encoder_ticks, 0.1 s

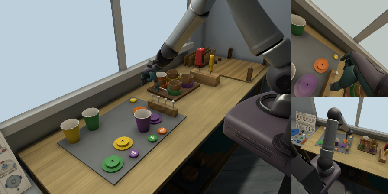R joints -20 42 -10 98 -112 -8 113, 615 147 157, 1 -1 -100, 96 28 1, 60, tips 15 -5 125, 15 98 126, 6 43 74, -10 40 66, -21 40 59. Torso joints 732. Base. Camera -215 655 645, 76 -43 -49, -52 -85 -5
1816,2522,1933,3165,771,1961,3337,60,15,-5,125,15,98,126,6,43,74,-10,40,66,-21,40,59,732,0,0,2048

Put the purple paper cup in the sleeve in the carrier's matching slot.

1816,2486,2032,3234,774,2033,3317,61,15,-5,125,15,99,126,6,43,74,-10,40,66,-21,40,59,732,0,0,2048
